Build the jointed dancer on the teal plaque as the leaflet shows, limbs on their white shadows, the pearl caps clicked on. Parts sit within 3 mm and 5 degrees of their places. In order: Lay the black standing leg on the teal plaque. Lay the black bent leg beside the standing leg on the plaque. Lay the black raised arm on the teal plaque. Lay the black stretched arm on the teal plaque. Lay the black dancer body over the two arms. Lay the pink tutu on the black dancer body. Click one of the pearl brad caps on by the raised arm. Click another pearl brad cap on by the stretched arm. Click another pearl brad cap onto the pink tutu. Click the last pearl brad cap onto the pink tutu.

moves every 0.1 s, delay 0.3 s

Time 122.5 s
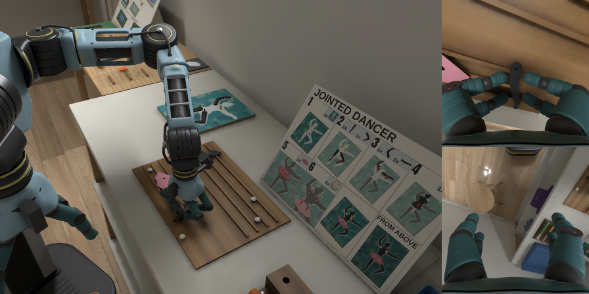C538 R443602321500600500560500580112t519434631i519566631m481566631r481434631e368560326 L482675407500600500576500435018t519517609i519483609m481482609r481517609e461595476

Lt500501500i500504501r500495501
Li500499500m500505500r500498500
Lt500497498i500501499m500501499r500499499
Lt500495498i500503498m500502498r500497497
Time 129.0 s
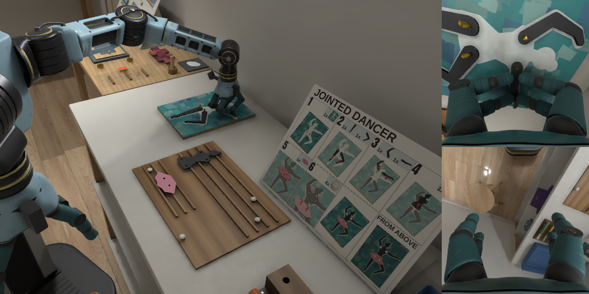C538 R443602321500600500560500580112t519434631i519566631m481566631r481434631e368560326 L507674521499600501572500569005t519512609i519490608m481491608r481509608e434597516

hold
hold
L499499500t500498499i500503498m500503498r500497498
L499498500t500499500i500501500m500501500r500499500
Lt500502500i500498500m500498500r500502500
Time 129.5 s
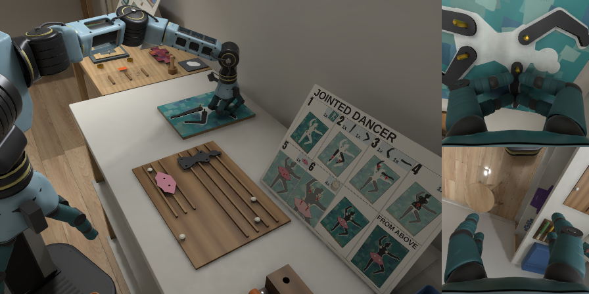C538 R443602321500600500560500580112t519434631i519566631m481566631r481434631e368560326 L507675521499600501572500569005t519512609i519490608m481491608r481509608e434597516

L498497500t500504500i500496500m500496500r500504500
Lt500508500i500491500m500491500r500510500
L498496499t500514503i500485503m500484503r500516503
L499493499
L499488499e497502501
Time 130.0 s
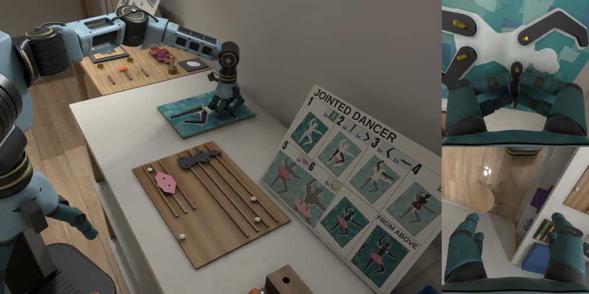C538 R443602321500600500560500580112t519434631i519566631m481566631r481434631e368560326 L507675521499600501572500569008t519513609i519488608m481489608r481511608e434597516

L499480499500501499500t500502500i500496501r500504501e495504503
L498473497500504499500
L495469489500511500500
L492468480500520500500
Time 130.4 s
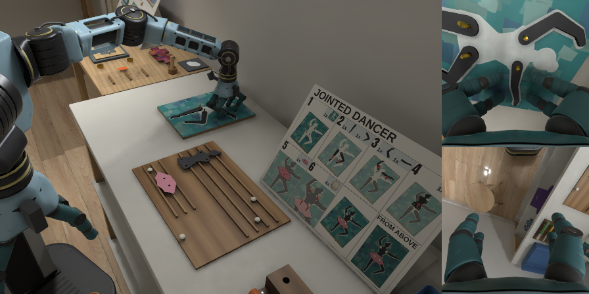C538 R443602321500600500560500580112t519434631i519566631m481566631r481434631e368560326 L507674521499600501572500569035t519527612i519475611m481475611r481525611e434597517

L488472466500531500500
L485477453500541500500
L482485442499549500500
L480491434499554501500
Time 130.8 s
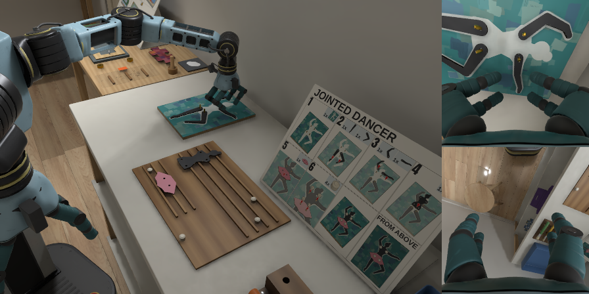C538 R443602321500600500560500580112t519434631i519566631m481566631r481434631e368560326 L506665518500600501578499562037t519527611i519473611m481473611r481527611e430598519

L478496430499556501500e503501498
L477499427499557501500e507501496
L477500426499557501500
L477501427499557501500
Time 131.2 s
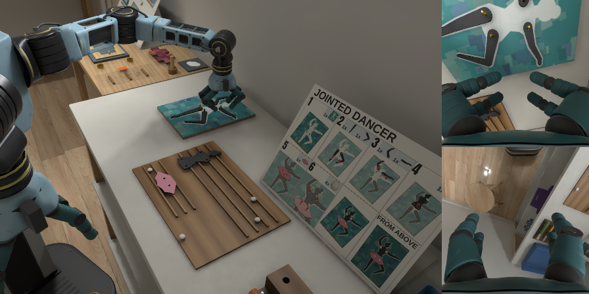C538 R443602321500600500560500580112t519434631i519566631m481566631r481434631e368560326 L502660503501600501598499521037t519527611i519473611m481473611r481527611e427598520

L478503430499557501500
L479506435499555501500
L482510445499548501500
L485512457499539501500
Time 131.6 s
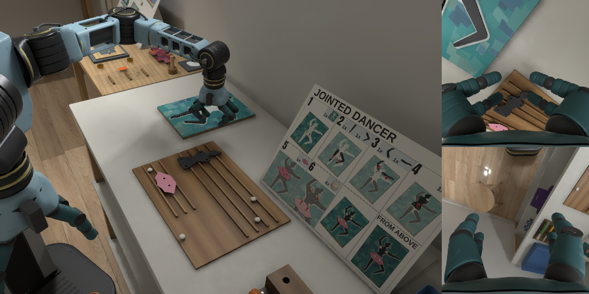C538 R443602321500600500560500580112t519434631i519566631m481566631r481434631e368561326 L496660481501600501593500463037t519527611i519473611m481473611r481527611e430598519

L490513472499526501500
L493513484499516501500
L496511492
L497508496
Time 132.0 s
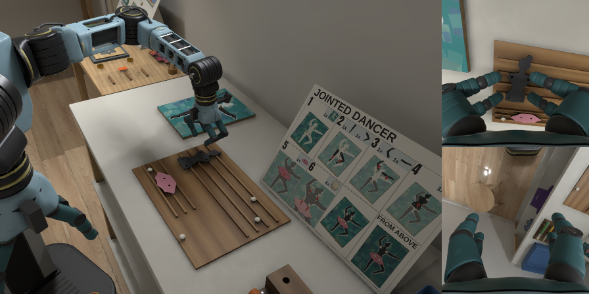C538 R443602321500600500560500580112t519434631i519566631m481566631r481434631e368560326 L491662463500600501561500421037t519527611i519473611m481473611r481527611e436596515

hold
hold
L499500500
hold
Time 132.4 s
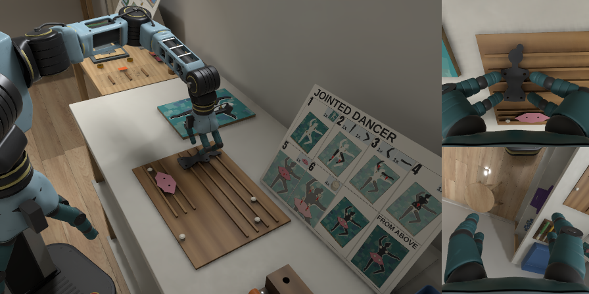C538 R443602321500600500560500580112t519434631i519566631m481566631r481434631e368560326 L490666459500600500550501413037t519527611i519473611m481473611r481527611e438596513

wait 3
L499500501
L499504501
L498508502
L498512501500501500500
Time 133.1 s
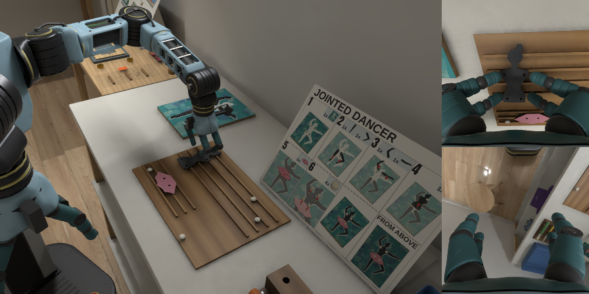C538 R443602321500600500560500580112t519434631i519566631m481566631r481434631e368560326 L490667459500600500550500413037t519527611i519473611m481473611r481527611e438596513

L499515501
L499516500
L499516500
L498513500
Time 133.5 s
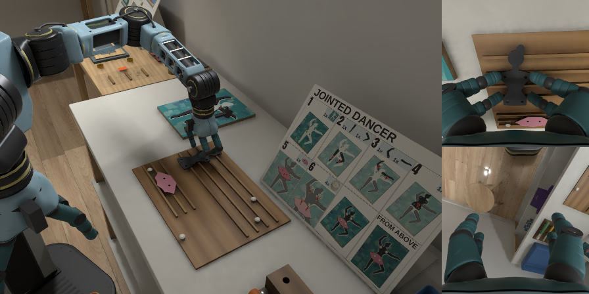C538 R443602321500600500560500580112t519434631i519566631m481566631r481434631e368560326 L490669459499600500549500413037t519527611i519473611m481473611r481527611e438596513

L499510500
L498506500
hold
hold
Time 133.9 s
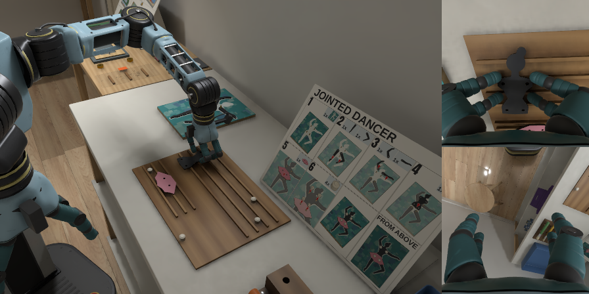C538 R443602321500600500560500580112t519434631i519566631m481566631r481434631e368560326 L490674459499600500549500413037t519527611i519473611m481473611r481527611e439596512

Lr500501501
L499501500m500499501
hold
Lt500497498i500503498m500503499r500497499
Lm500503498r500497498
Lt500497498i500503498
Lt500497499i500504499m500503499r500496499
Lt500495500i500505500m500505500r500495500
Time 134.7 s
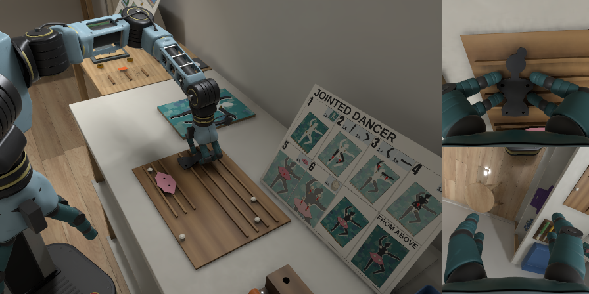C538 R443602321500600500560500580112t519434631i519566631m481566631r481434631e368560326 L490675459499600500549500413036t519526611i519474611m481474611r481526611e440596512

Lt500495500i500505500m500505500r500495500
Lt500495500i500505500m500499500r500501500
Lt500495500i500505500m500499500
L499500500t500495500i500505500
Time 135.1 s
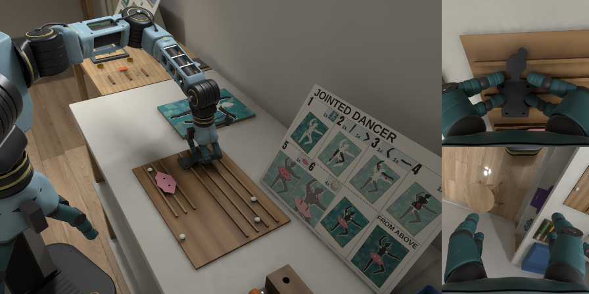C538 R443602321500600500560500580112t519434631i519566631m481566631r481434631e368560326 L490675459499600500549500413027t519522609i519478609m481477609r481522609e440597512

Lt500495500i500505500m500499500
Lt500495500i500505500
Lt500495500i500505500
Lt500495500i500505500
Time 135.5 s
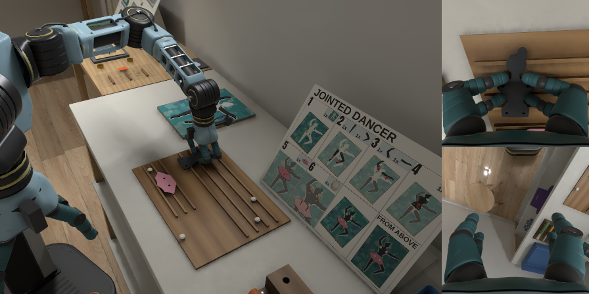C538 R443602321500600500560500580112t519434631i519566631m481566631r481434631e368560326 L490675459499600500549500413014t519515609i519484609m481478609r481522609e440596512

Lt500495500i500503500
Lt500499499i500502499m500503499r500497499
Lt500498497i500504497m500505498r500495498
Lm500505498
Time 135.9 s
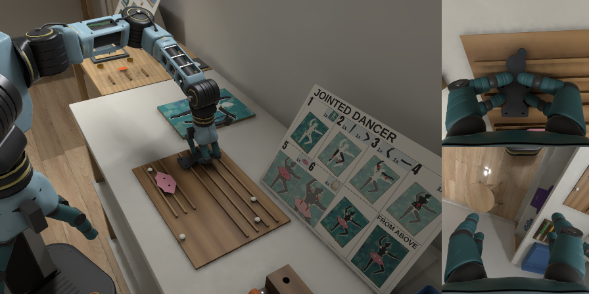C538 R443602321500600500560500580112t519434631i519566631m481566631r481434631e368560326 L490675459499600500549500413004t519510609i519489609m481477609r481523609e440596512

Lt500496498i500504498r500496499
Lt500496497i500505497m500505498r500495498
hold
Lt500495496i500506496m500506497r500494497
hold
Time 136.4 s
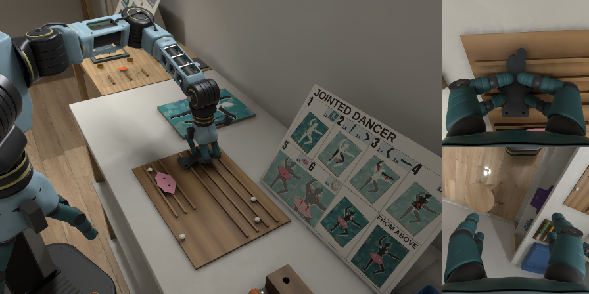C538 R443602321500600500560500580112t519434631i519566631m481566631r481434631e368560326 L490675459499600500549500413003t519510609i519490609m481479608r481521608e440596512

Li500507496m500508497r500493497
L499499500
L499495500
L499490500
L499481501i500506496m500506497r500494497
L499473503t500496497i500505497m500505497r500495497
L500468510
L501466520
L504470534500499500500t500495497i500506497m500506497r500494497e480505513
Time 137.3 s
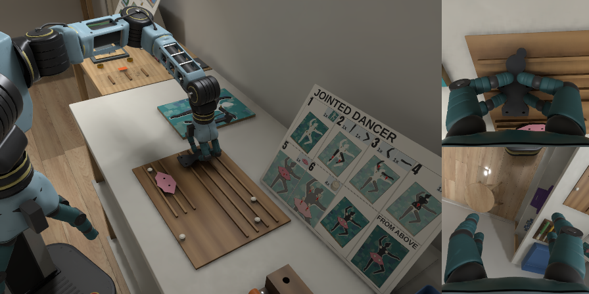C538 R443602321500600500560500580112t519434631i519566631m481566631r481434631e368560326 L490672459499600500549500413003t519510609i519490609m481479609r481521609e439596512

L506476547t500495496i500507496m500507496r500493496
L507485559t500494496m500508496
L508492567500499500500i500507495
L509497571
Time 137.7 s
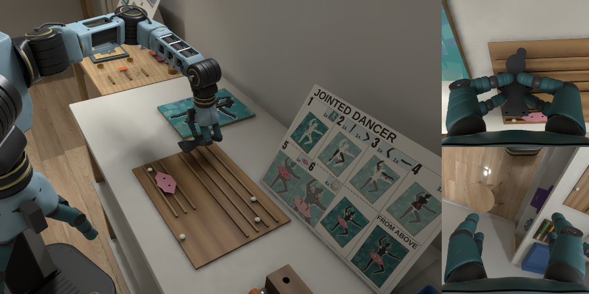C538 R443602321500600500560500580112t519434631i519566631m481566631r481434631e368560326 L491662466500600500549500413003t519510609i519490609m481479609r481521609e435596516

L509499573e480507510
L509499573501499500500
L509499574
L509500574
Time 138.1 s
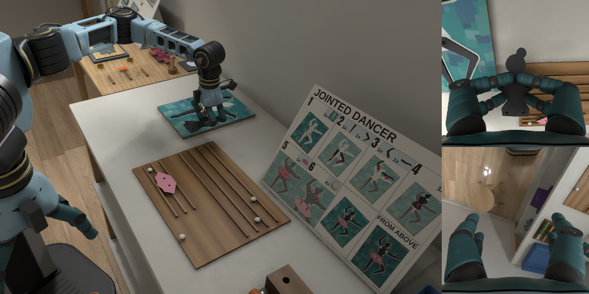C538 R443602321500600500560500580112t519434631i519566631m481566631r481434631e368561326 L494660486500600499550499413003t519510609i519490609m481479609r481521608e427599521

L509501573501499499500
L509503568
L507505560
L506507548502499499500e506500497
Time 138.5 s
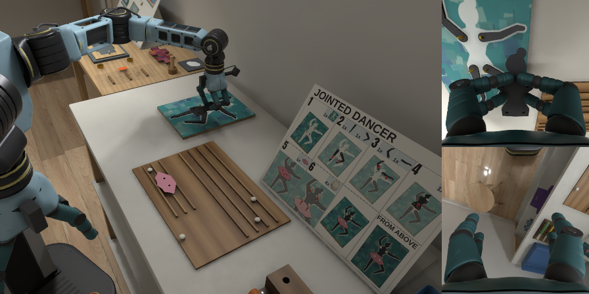C538 R443602321500600500560500580112t519434631i519566631m481566631r481434631e368560326 L497660508499600499551499414003t519510609i519490609m481479609r481521608e422600523

L504509535e508503496
L502510522
L501511511
L499512505
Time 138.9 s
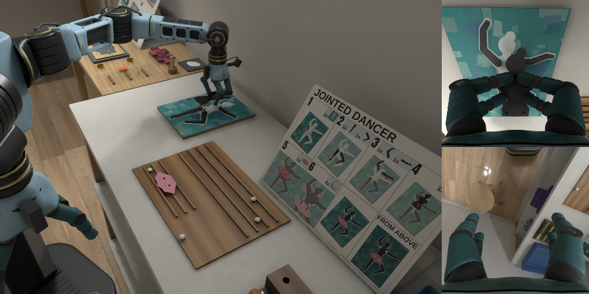C538 R443602321500600500560500580112t519434631i519566631m481566631r481434631e368561326 L499662526500600499551499414003t519510609i519490609m481479609r481521608e422599523

L499511501t500495497i500506497m500507497r500494497
L499510500t500496497i500505497m500505497r500495497
L499509500
L499507500
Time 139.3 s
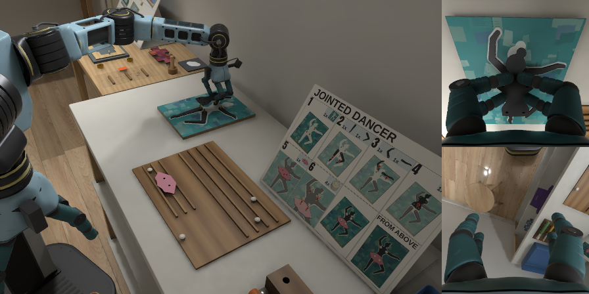C538 R443602321500600500560500580112t519434631i519566631m481566631r481434631e368560325 L500665530500600500552500414003t519510609i519490609m481479609r481521608e424600522

hold
L499502500
hold
hold
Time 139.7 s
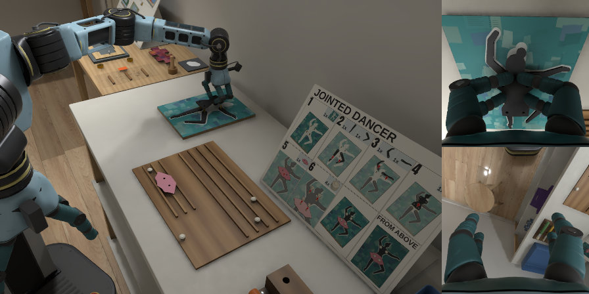C538 R443602321500600500560500580112t519434631i519566631m481566631r481434631e368560325 L500668530500600500552500414003t519510609i519490609m481479609r481520608e424600522

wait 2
L499500499
L499501499500501501500
L499502500500502502500
L499504500
L499505500
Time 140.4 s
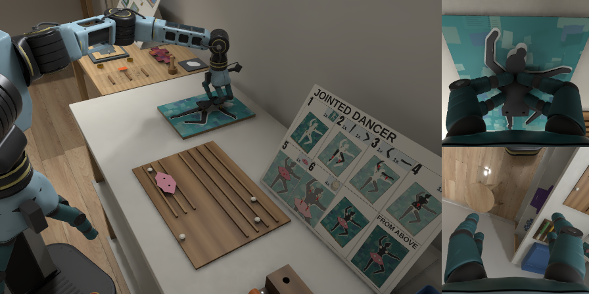C538 R443602321500600500560500580112t519434631i519566631m481566631r481434631e368560325 L500669530500600500552500414003t519510609i519490609m481479609r481520608e424600522

L499506499
L499506500
L499507500
L499507500
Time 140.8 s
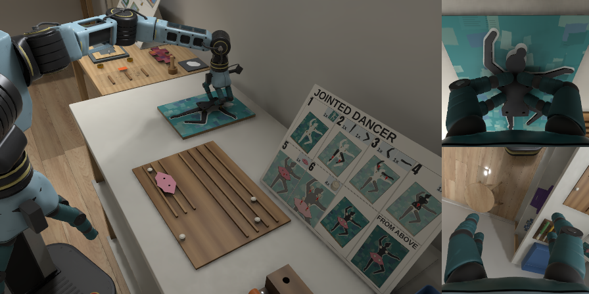C538 R443602321500600500560500580112t519434631i519566631m481566631r481434631e368560325 L500670530498600500550501414003t519510609i519490609m481479609r481520608e426600521

L498507500
L498505500
hold
hold
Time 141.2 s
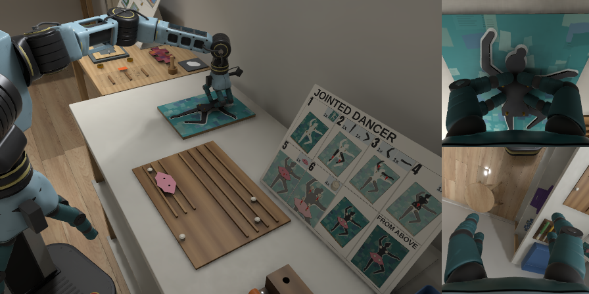C538 R443602321500600500560500580112t519434631i519566631m481566631r481434631e368560325 L500673530498600500550501414003t519510609i519490609m481479609r481520608e427600520

hold
hold
hold
Lt500498499i500502499m500503499r500498499
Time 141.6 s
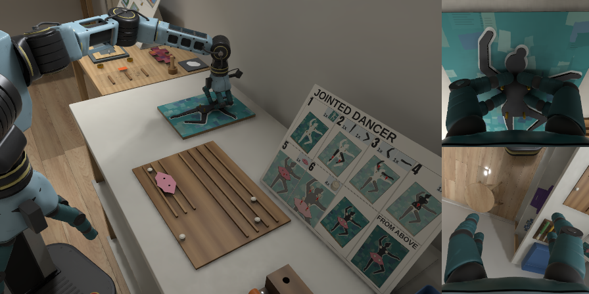C538 R443602321500600500560500580112t519434631i519566631m481566631r481434631e368560325 L500674530498600500550501414003t519510609i519490609m481479609r481521608e427600520

L499499499t500499500i500500501m500500501r500499500
L499498499t500502500i500498500m500498500r500502500
Lt500505500i500495500m500496501r500504501
L499497500t500512499i500485500m500492504r500508504
L498496500t500517503i500483503m500486510r500514510
L498493500i500487503m500492506r500508506
L498489499m500500499r500500499
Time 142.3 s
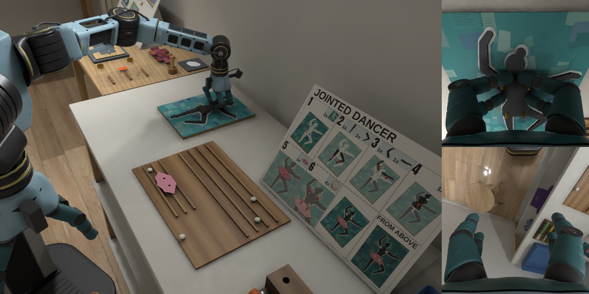C538 R443602321500600500560500580112t519434631i519566631m481566631r481434631e368560325 L500674530498600500550501414007t519512610i519488609m481477609r481522609e427600520

L498482498i500498501m500505496
L497476496500502500500
L494471488500506500500
L490470476500512500500
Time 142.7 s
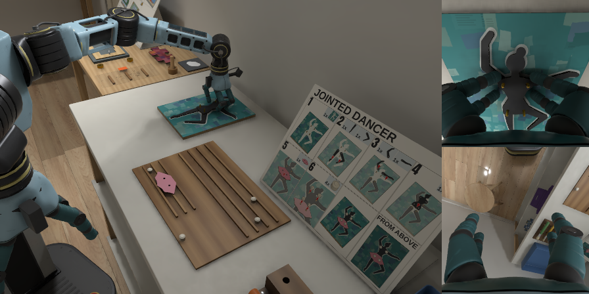C538 R443602321500600500560500580112t519434631i519566631m481566631r481434631e368560325 L500673530498600500550501413039t519528612i519473612m481468616r481531615e427600521

L485473460500520500500e485504507
L479479445500527500500e484506507
L474486431500532500500
L471492422499534500500
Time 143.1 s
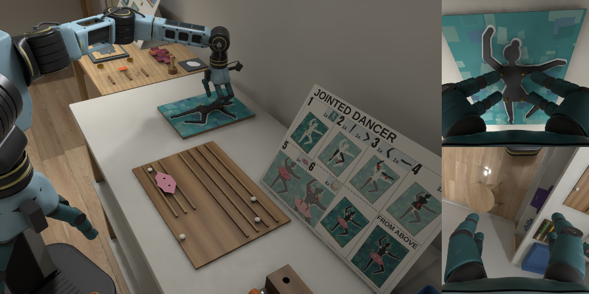C538 R443602321500600500560500580112t519434631i519566631m481566631r481434631e368560325 L499665527499600500546501411040t519528612i519472612m481472613r481528612e424599522

L469497417499535500500
L468499414499536501500e503500499
L467499413499536501500
L467499412498537501500
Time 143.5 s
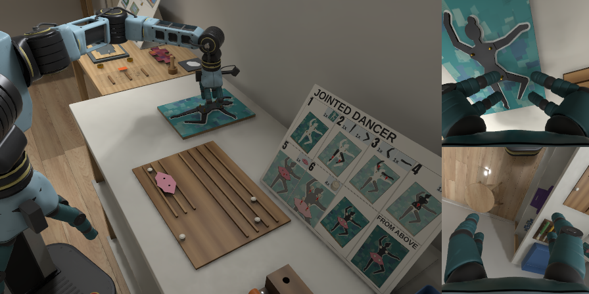C538 R443602321500600500560500580112t519434631i519566631m481566631r481434631e368560326 L493660509500600502518502402040t519528612i519472612m481472613r481528612e418600524

L467499413498537501500
L466500413498537501500
L466501413498536501500
L466501413498536501500
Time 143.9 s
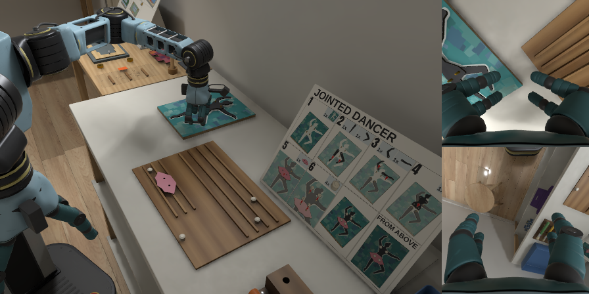C538 R443602321500600500560500580112t519434631i519566631m481566631r481434631e368560326 L484660483500600502481502402040t519528612i519472612m481472613r481528612e420600524

L468504417498536501500
L470506423498534501500
L474510436498530501500
L479512450498525501500
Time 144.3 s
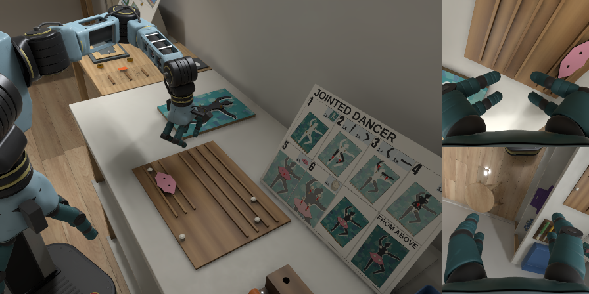C538 R443602321500600500560500580112t519434631i519566631m481566631r481434631e368560326 L475660457500600501446501416040t519528612i519472612m481472613r481528612e431597518

L486513467499517501500
L491513480499511500500
L495510490
L497507496
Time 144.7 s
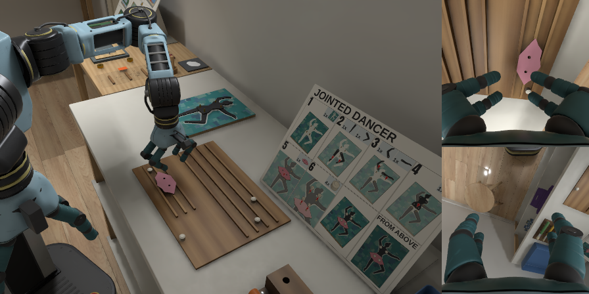C538 R443602321500600500560500580112t519434631i519566631m481566631r481434631e368560326 L468662436500600500421500438040t519528612i519472612m481472613r481528612e444595508

L498504499
hold
hold
hold
